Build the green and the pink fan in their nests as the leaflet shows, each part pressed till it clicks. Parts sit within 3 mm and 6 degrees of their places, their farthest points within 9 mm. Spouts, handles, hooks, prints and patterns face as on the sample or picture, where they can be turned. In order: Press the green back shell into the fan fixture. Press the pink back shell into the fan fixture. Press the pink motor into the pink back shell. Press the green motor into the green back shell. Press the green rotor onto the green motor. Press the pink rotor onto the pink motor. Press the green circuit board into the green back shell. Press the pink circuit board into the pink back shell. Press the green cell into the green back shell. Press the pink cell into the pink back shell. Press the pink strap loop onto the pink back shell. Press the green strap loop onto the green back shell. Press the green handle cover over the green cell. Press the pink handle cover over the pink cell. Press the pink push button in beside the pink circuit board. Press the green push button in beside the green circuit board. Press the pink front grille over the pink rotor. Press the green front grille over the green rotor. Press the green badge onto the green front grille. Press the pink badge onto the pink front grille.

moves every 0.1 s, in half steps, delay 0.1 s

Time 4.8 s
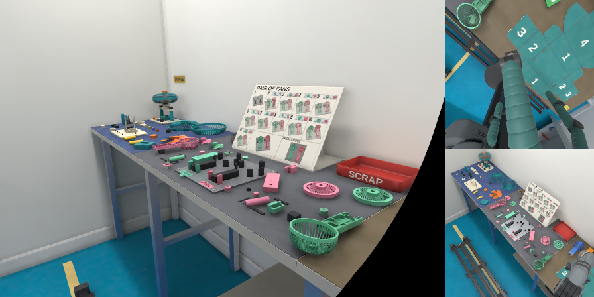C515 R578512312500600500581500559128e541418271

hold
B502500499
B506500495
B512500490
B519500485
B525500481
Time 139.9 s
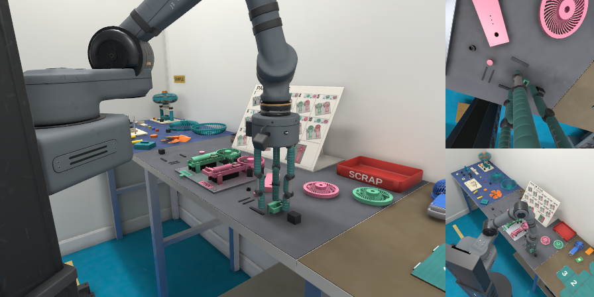C515 R526572400501600500597500525046e503444401

R500500500500500500472
hold
hold
hold
hold
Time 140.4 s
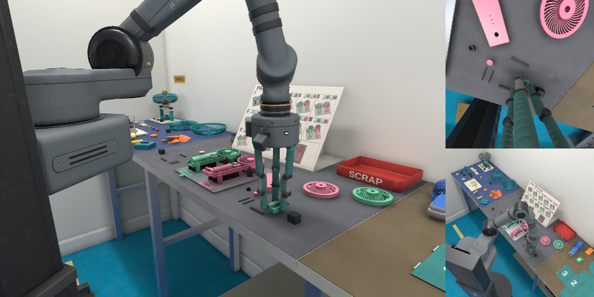C515 R526572400501600500597500525033e503444401

hold
hold
hold
hold
hold
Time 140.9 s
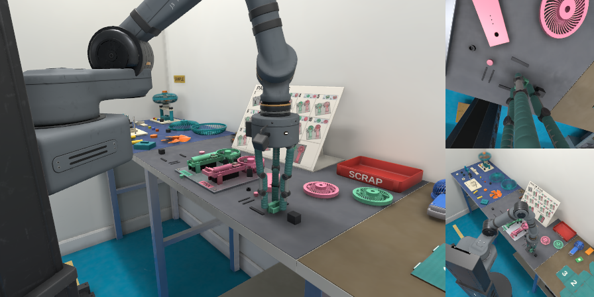C515 R526572400501600500597500525031e503444401

R496486504500502500500
R490468510500508500500
R479444525500518500500
R464428542500528502500
R449434558500540502500
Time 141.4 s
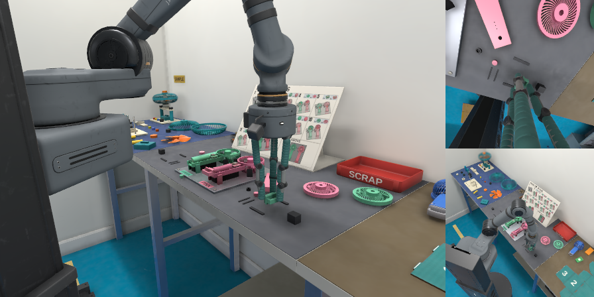C515 R524565403501600500598499519031e497439403

R437454573500550502500
R430476581500556500500
R428492583500558500500
R428500583500558502500
R430502583502558502500
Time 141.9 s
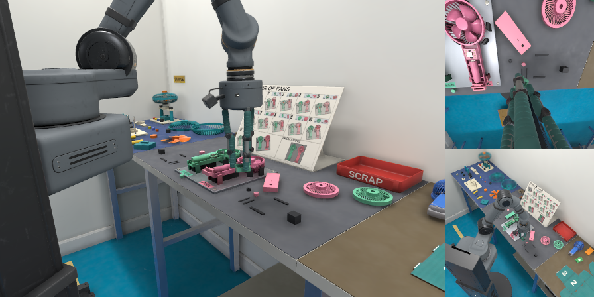C515 R508555422501600499596499473031e477431416

R430502583502558500500
R428500583502558500500
R428500583502558500500
R430500583502558500500
R432502579502556500500
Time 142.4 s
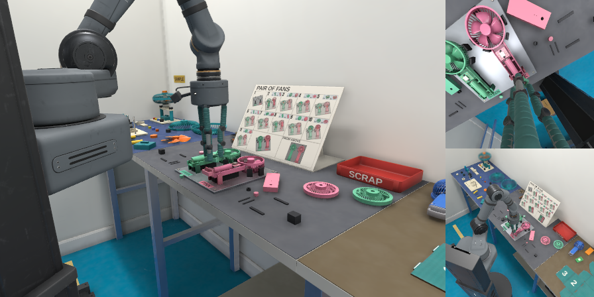C515 R488555444501600500569499428031e461431429

R433506577502554500500
R443516565502546500500
R458522550502536502500
R475520531502524502500
R487514515500512500500
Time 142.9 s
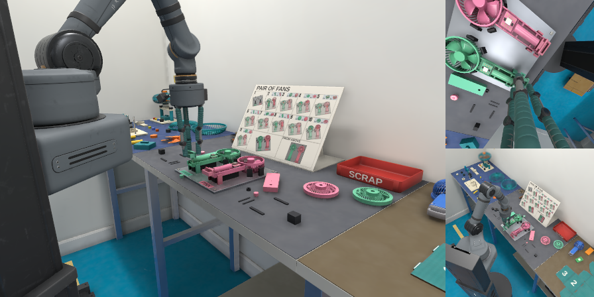C515 R472558463500600500531500405031e450435440

R494510506
R498508502
hold
R502502498
hold
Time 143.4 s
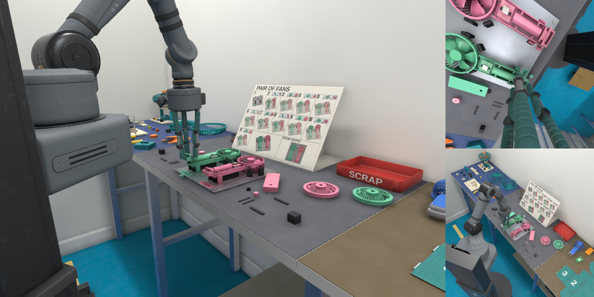C515 R470561465500600500526500403031e449437442

hold
hold
R498504500
R498508500
R498508500
R500506502
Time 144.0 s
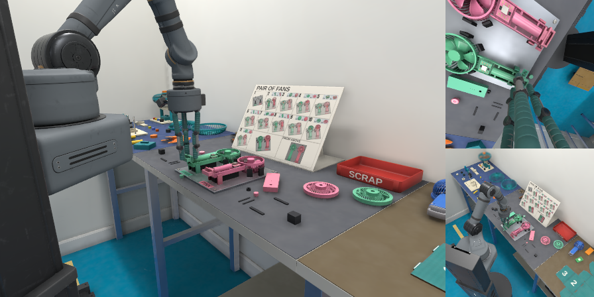C515 R470561465500600500526500403031e450437443

R502502502
R504502502
R504502504
hold
hold
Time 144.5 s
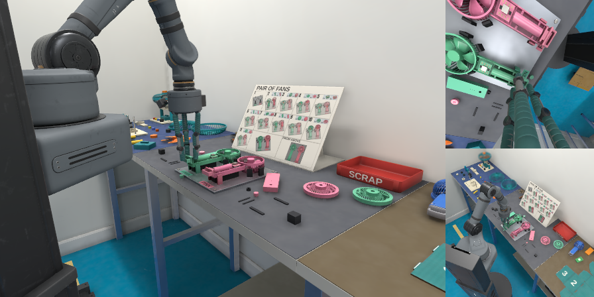C515 R470562465500600500526500403031e450438443

R498500502
R496500500
R496500498
R498502498e494504496
R502506498
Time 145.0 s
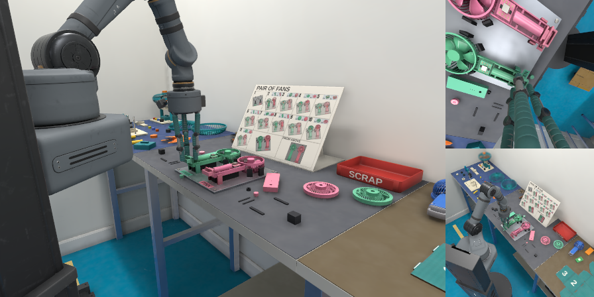C515 R470562465501600500526500403031e450438443

hold
R500502500
hold
hold
R500504500
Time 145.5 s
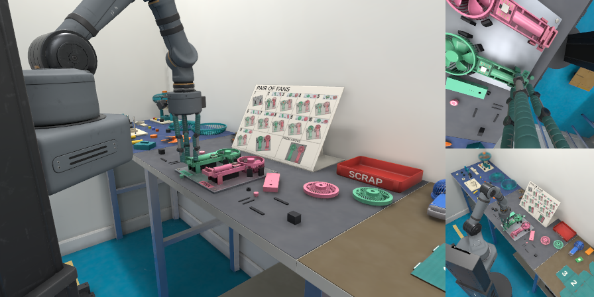C515 R470563465500600500526500403031e450439443

R500508500
R500510500
R500512500
R500516500
R500522500
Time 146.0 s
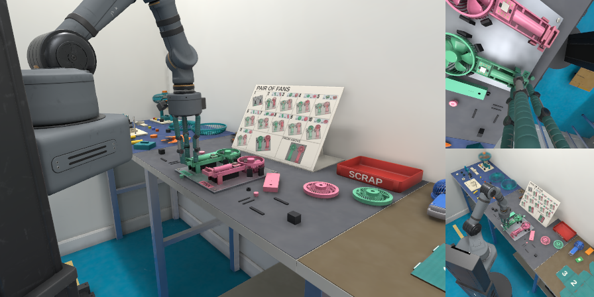C515 R470564465501600500526500403031e450440444

R500524500
R500524500
hold
R500524500498500502500
R500516500
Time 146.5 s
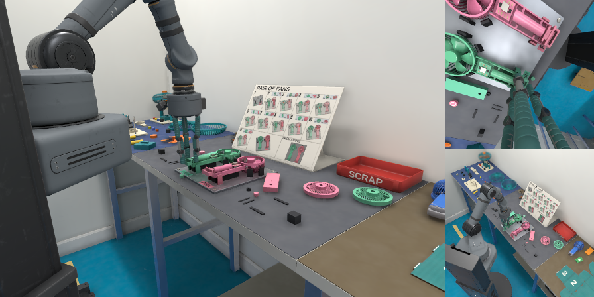C515 R470564465501600501525500403031e450440444

R500508500
R500502500
R500498500
R500496500
hold
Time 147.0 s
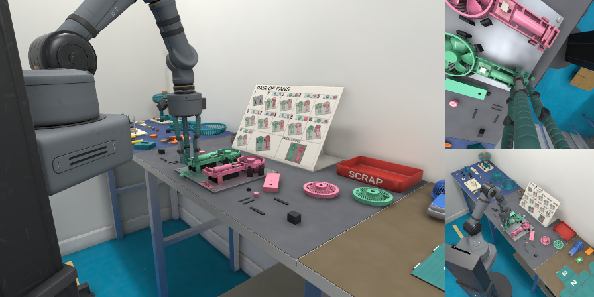C515 R470564465500600500525500403031e450440443

hold
R500500500
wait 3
R500500500500500500510
R500500500500500500508
hold
hold
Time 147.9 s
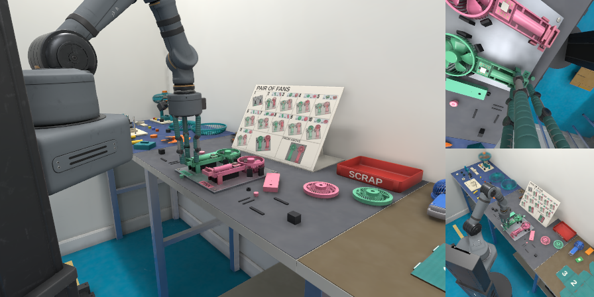C515 R470564465500600500525500403037e450440443

R500498500500500500532
R500490500
R500480500
R500472502498502500500
R503472512498506500500
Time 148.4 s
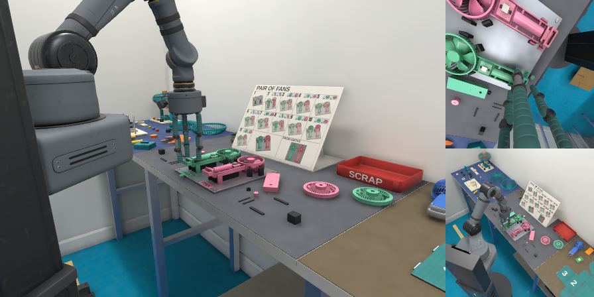C515 R470562465500600500525500403055e449438442

R507480530500514500500
R514490551500524500500
R519498575500538500500
R524504591502546500500
R527510601502550500500
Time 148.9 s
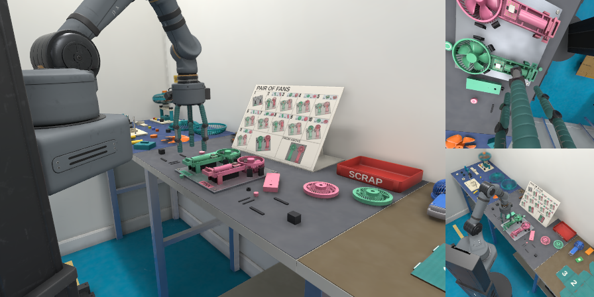C515 R473557476500600500507499400071e449440446

R525520601502550500500
R522538589502544498500
R519546569502534498500
R512540547504522500500
R507526528504514500500
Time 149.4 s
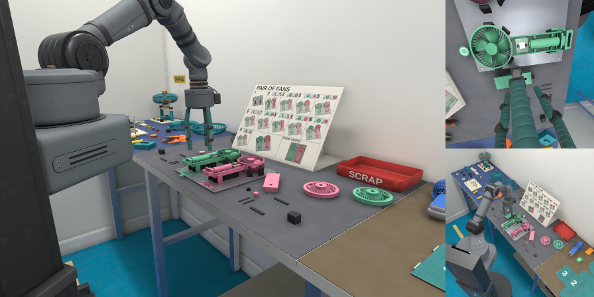C515 R479564500500600499466499406071e454455461

R503512512
R502504502
hold
hold
hold
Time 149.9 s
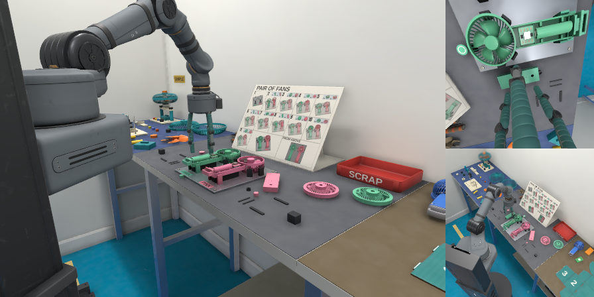C515 R480568504500600500460500408071e456459463

R500506500502500500500
R500512502
R500516502
R498518502
R498514500502500500500
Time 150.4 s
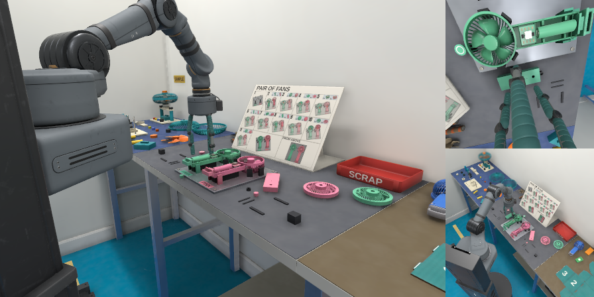C515 R480570504500600501460501408071e456460463

R500508500
R500504500
R500502500
hold
R500500500500500500471
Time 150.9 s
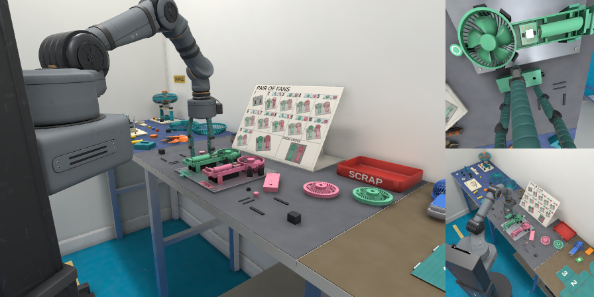C515 R480572504500600502460502408071e456461464

hold
hold
hold
hold
hold
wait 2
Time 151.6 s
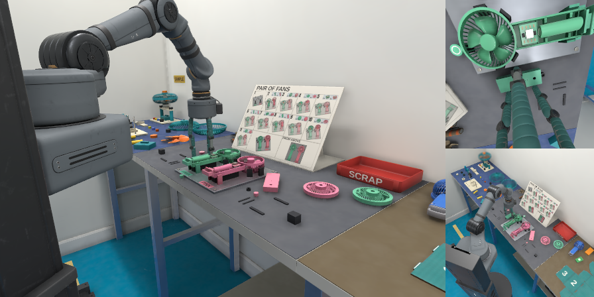C515 R480572504500600502460502408059e456461464

hold
hold
hold
hold
hold
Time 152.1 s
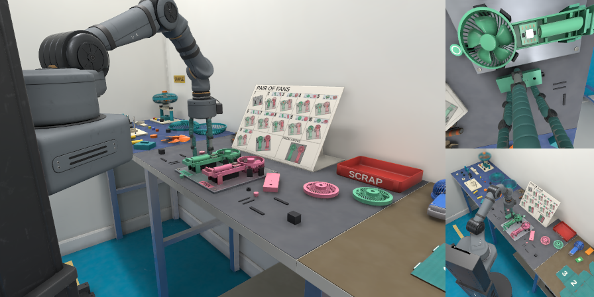C515 R480572504500600502460502408055e456461464

hold
R500486498500496500500
R500468496500488500500
R502444490498476498500
R501430486498462498500
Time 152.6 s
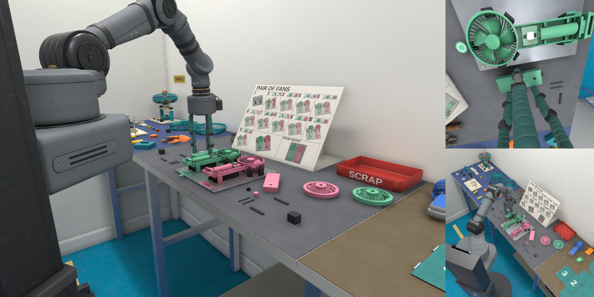C515 R480567503501600502466502406055e456459463

R501438480498444500500
R503460476496432500500
R503482474496426500500
R503494472496422500500
R503500472496420500500
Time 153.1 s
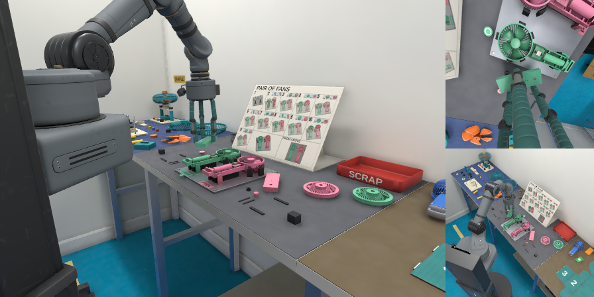C515 R480556497501600501523500403055e455448457

R503500472496420500500
R503500472496422500500
R503500472496422500500
R501500472496422500500
R501500472496422500500
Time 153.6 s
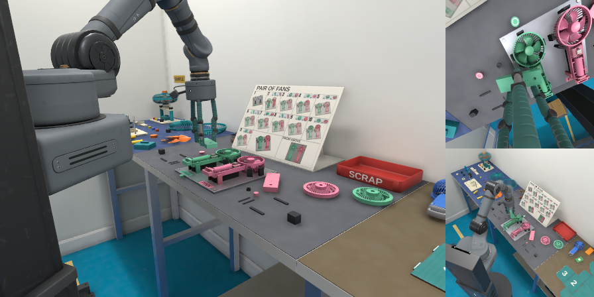C515 R481556490502600499583498444055e456443454

R503500474496422502500
R503500472494420502500e502492490
R503500472494420502500
R501500472494422502500
R503500472496422502500
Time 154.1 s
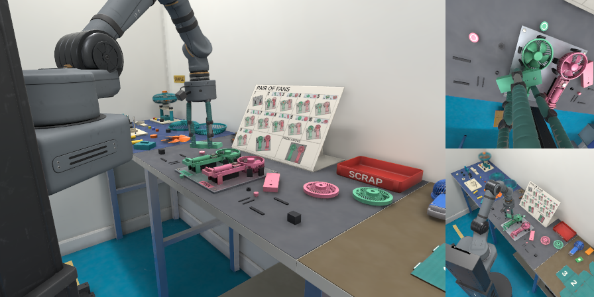C515 R482556482503600497599498515055e458440451

R505500472496420502500
R503500472496420502500
R501502474494424502500
R501506476494434502500
R501508482496446502500
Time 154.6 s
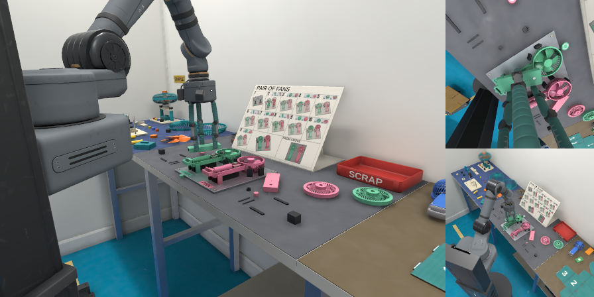C515 R482556475504600495564501577055e459437448

R501506488498462502500
R502504492498476502500
R500504496
R498506498500496500500
R498506500
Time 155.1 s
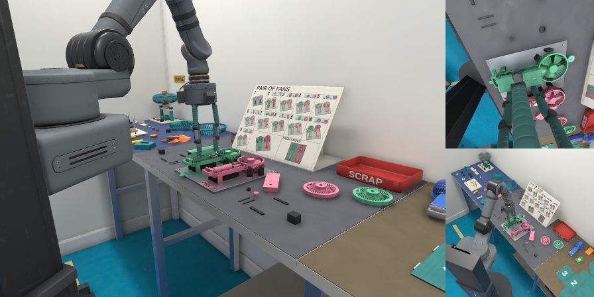C515 R483558472504600494542503591055e461437447

R500504500
hold
hold
hold
R500504500498500500500
R500508500
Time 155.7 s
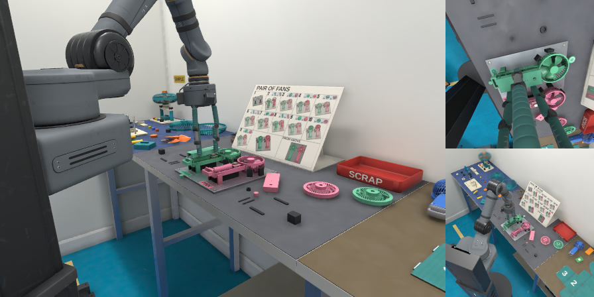C515 R483559472504600495542503591055e461437448

R500506500498500500500
R498504500
R498502498
R498500498
R498502498
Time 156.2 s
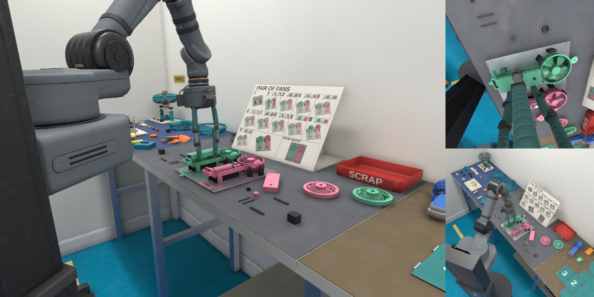C515 R482560472504600493542504591055e462438449

hold
R502502498
R504502496
R502504496504500504500
R502506498506500506500
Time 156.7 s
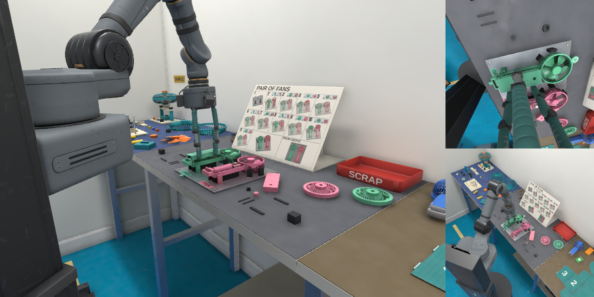C515 R482561471504600493542504591055e462438449

R502508498506500506500
R502510498506500504500
R500506500
R498502502
hold
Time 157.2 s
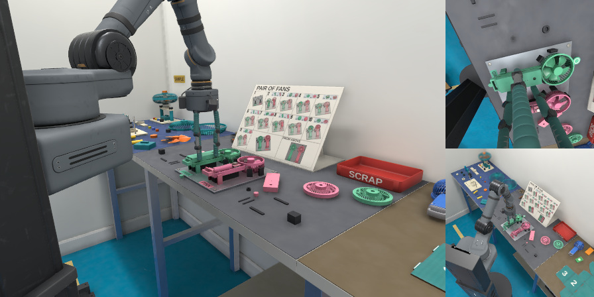C515 R483562471500600499542501591055e465438447

R500502500
hold
hold
hold
R500506500
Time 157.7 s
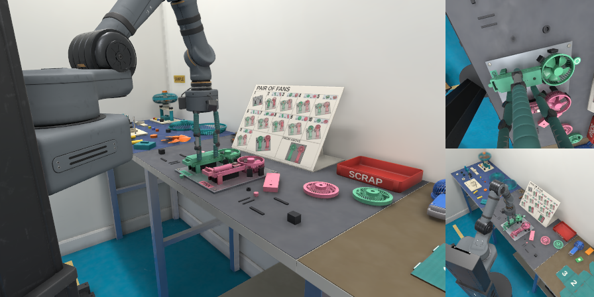C515 R483563471500600499542501591055e465439448

R500512500
R500516500
R500522500
R500524500
R500526500
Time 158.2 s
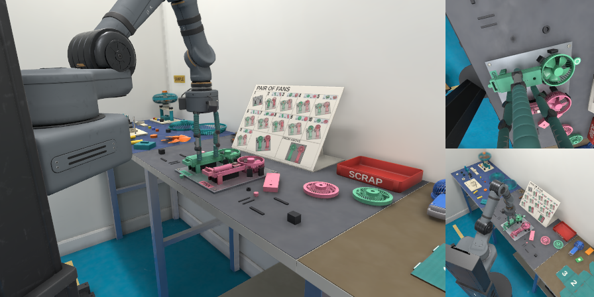C515 R483563471500600500542500591055e466439448

hold
hold
R500518500
R500510500
R500504500
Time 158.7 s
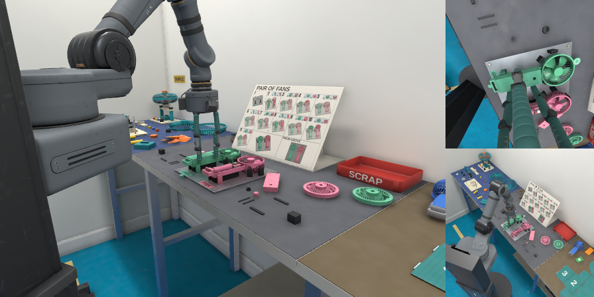C515 R483563471500600500542500591055e466439448

R500498500
hold
hold
R500498500498500500510
R500498500498500500509
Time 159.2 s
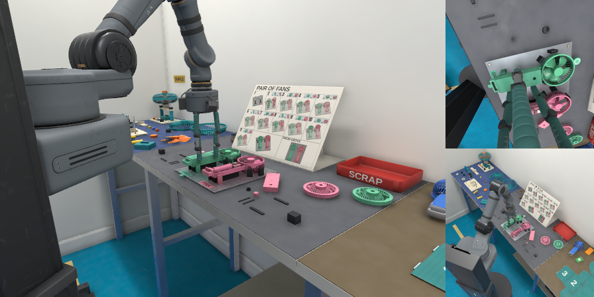C515 R483563471500600500542500591055e465439448

R500498500
hold
R500500500
R500494500
R500486500
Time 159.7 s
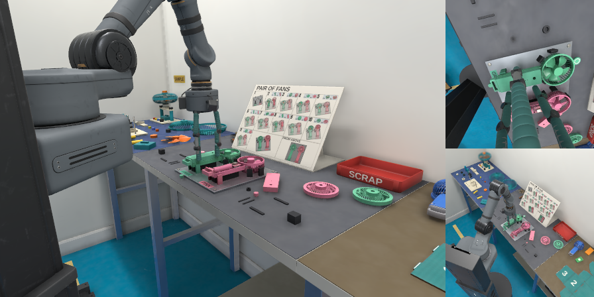C515 R483562471500600499542501591064e465438448

R504478498500504500500
R508474494500510500500
R515480487500524500500
R525488481500538500505
R537496472500556500500
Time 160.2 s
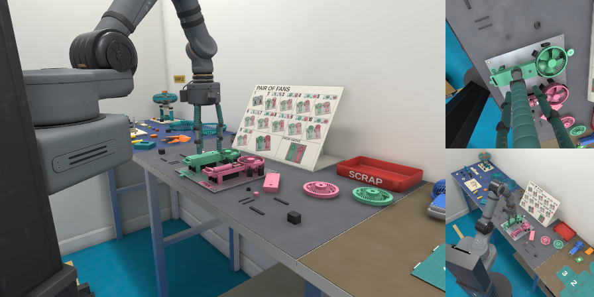C515 R485557469500600499553501585064e464435444

R546500466500568500500
R550500462500576500500
R550500462500578498500
R550500460500578498500
R550500460500578498500
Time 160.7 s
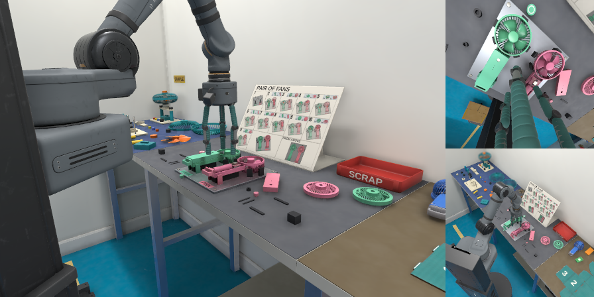C515 R497557460500600499594500534069e472435438

R552500460500578500500
R552500462500578500500
R552500462500578498500
R550502462500576498500
R550500462502578500500
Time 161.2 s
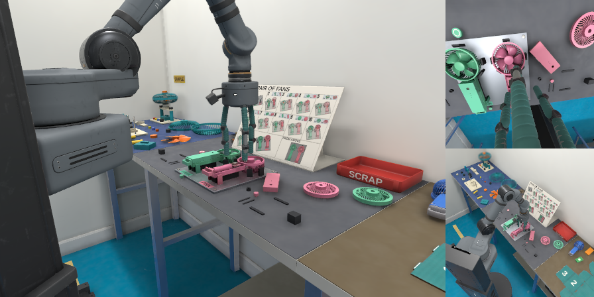C515 R512557449500600500592500462069e480436431

R550500460502578500500e521512473
R550506460500576500500e523516477
R544516464500572500500
R539534470500560500500
R533548476500546498500
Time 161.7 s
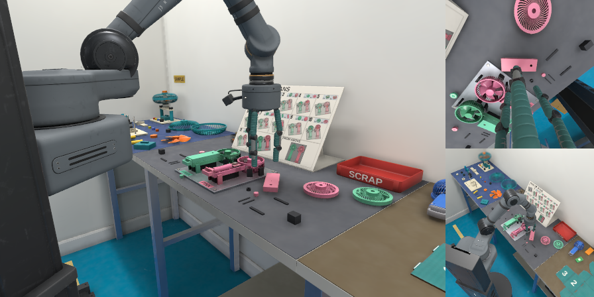C515 R525559439499600501546502411069e488440425

R519544485500530498500
R508530494500516498500
R504516498
hold
R500502500500500500500
